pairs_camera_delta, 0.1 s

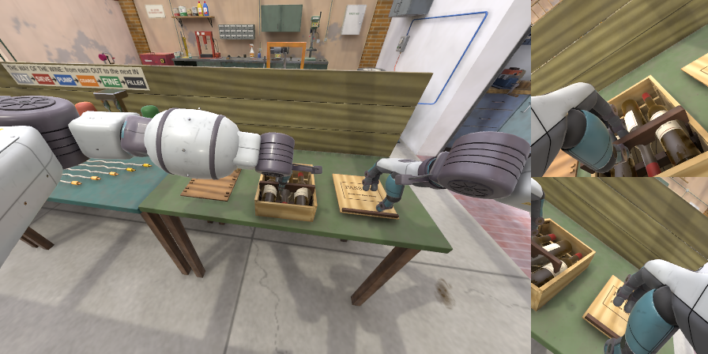R 327 55 523, 0 70 71, 4 -71 70, 54, tips 21 21 153, 34 95 155, 9 96 154. L 57 23 629, 2 69 73, -9 72 -68, 6, tips 22 -46 153, 34 -72 155, 9 -73 154. Base. Camera 553, 0 -77 -63

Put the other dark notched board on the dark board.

R: position x=+0 y=+0 z=+0 grip=+1 thumb thumb_x=+0 thumb_y=-1 thumb_z=+0 index index_x=+0 index_y=+0 index_z=+0 middle middle_x=+0 middle_y=+0 middle_z=+0 | L: position x=+0 y=+3 z=+2 rotation rx=-1.0 ry=+0.4 rz=+0.3 grip=-6 thumb thumb_x=+2 thumb_y=-19 thumb_z=-7 index index_x=-2 index_y=+8 index_z=-3 middle middle_x=-1 middle_y=+8 middle_z=-4 | base forward=+0 left=+0 turn_left=+0.0
